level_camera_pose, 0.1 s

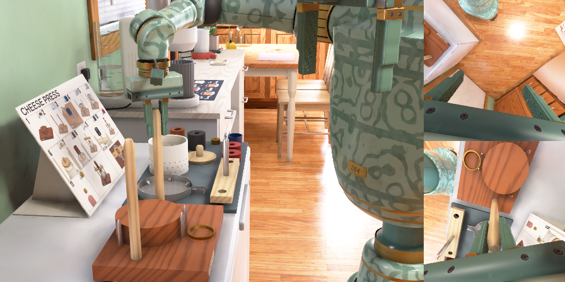R -123 319 1070, 0 100 0, -92 0 -40, 19. L 143 106 576, 0 100 0, 48 0 -88, 110. Base. Camera 1375, 0 31 95, 100 1 0
R469580517500600500408500460019 L536526394500600500548500412110 B500500500

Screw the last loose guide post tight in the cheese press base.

R469580517500600500400500507000
